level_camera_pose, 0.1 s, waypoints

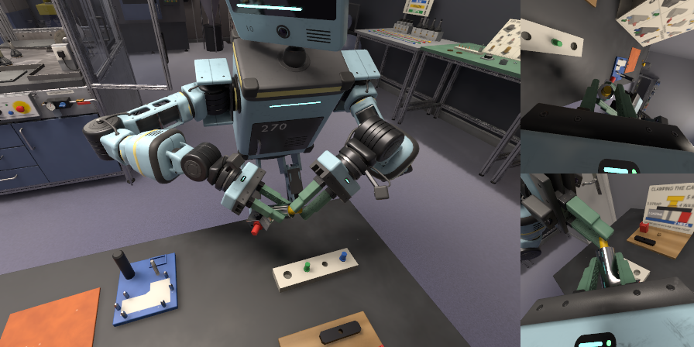R 49 406 385, 86 37 -36, -41 6 -91, 31. L 88 385 367, -70 63 -33, -60 -78 -20, 30. Base. Camera 564, 0 62 79, 100 0 0
R512601346586537464459506409031 L522596342430563467440422480030 B500500500

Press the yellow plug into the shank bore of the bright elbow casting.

R512601346586537464459506409000 L526594342429563467440422480030
